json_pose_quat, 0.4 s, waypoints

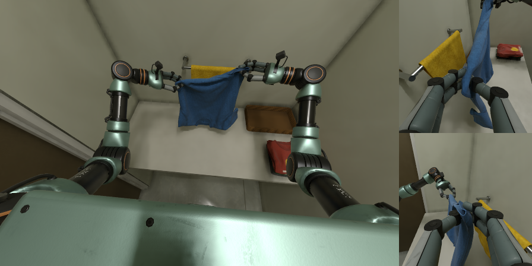R 643 -123 475, 28 95 -9, 95 -27 13, 0, tips 0 -6 146, 12 3 147, -12 6 148. L 643 140 396, 40 -81 -43, -91 -32 -25, 0, tips 0 8 146, 12 -5 148, -12 -4 147. Base. Head 5 57. Camera 125 6 790, 54 5 -84, 9 -100 0
{"right": {"position": [0.643, -0.123, 0.475], "rotation": [0.367, -0.562, -0.480, -0.565], "gripper": 0.000, "thumb": [0.000, -0.006, 0.146], "index": [0.012, 0.003, 0.147], "middle": [-0.012, 0.006, 0.148]}, "left": {"position": [0.643, 0.140, 0.396], "rotation": [0.217, 0.650, -0.541, 0.489], "gripper": 0.000, "thumb": [0.000, 0.008, 0.146], "index": [0.012, -0.005, 0.148], "middle": [-0.012, -0.004, 0.147]}, "base": [0.000, 0.000, 0.000], "head": [0.087, 0.995]}

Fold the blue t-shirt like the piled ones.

{"right": {"position": [0.681, -0.121, 0.461], "rotation": [0.337, -0.566, -0.483, -0.577], "thumb": [0.000, 0.025, 0.126], "index": [0.012, -0.021, 0.133], "middle": [-0.012, -0.021, 0.133]}, "left": {"position": [0.682, 0.145, 0.381], "rotation": [0.169, 0.647, -0.541, 0.510], "thumb": [0.000, -0.023, 0.126], "index": [0.012, 0.023, 0.133], "middle": [-0.012, 0.018, 0.134]}}
